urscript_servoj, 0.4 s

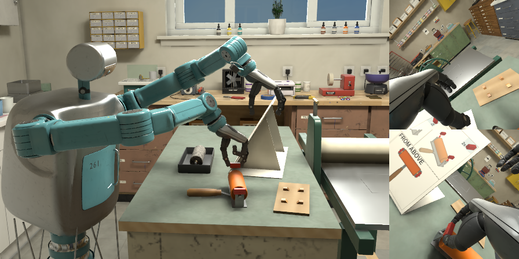R joints 111 -7 -89 67 -114 72 -122, 590 134 84, 0 0 -100, 94 35 0, 17, tips 15 25 124, 16 68 125, 7 44 63. L joints 130 19 -91 59 76 -89 56, 678 174 255, 0 0 -100, -95 -32 0, 68, tips 15 -5 125, 21 -88 126, 4 -88 126. Torso joints 202. Base. Camera 937 -1165 511, -34 91 -23, 94 35 -1
servoj([1.9296, -0.1184, -1.5483, 1.1716, -1.9886, 1.2540, -2.1322]) # right
rq_move(210) # right
set_thumb([0.015, 0.025, 0.124]) # right
set_index([0.016, 0.068, 0.125]) # right
set_middle([0.007, 0.044, 0.063]) # right
servoj([2.2613, 0.3274, -1.5943, 1.0238, 1.3303, -1.5613, 0.9797]) # left
rq_move(74) # left
set_thumb([0.015, -0.005, 0.125]) # left
set_index([0.021, -0.088, 0.126]) # left
set_middle([0.004, -0.088, 0.126]) # left
set_torso([0.202])
set_base([0.000, 0.000, 0.0000])

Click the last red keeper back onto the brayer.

servoj([1.9057, -0.1075, -1.5670, 1.1845, -2.0085, 1.2334, -2.1208]) # right
rq_move(251) # right
set_thumb([0.016, 0.036, 0.121]) # right
set_index([0.017, 0.057, 0.122]) # right
set_thumb([0.016, -0.005, 0.125]) # left
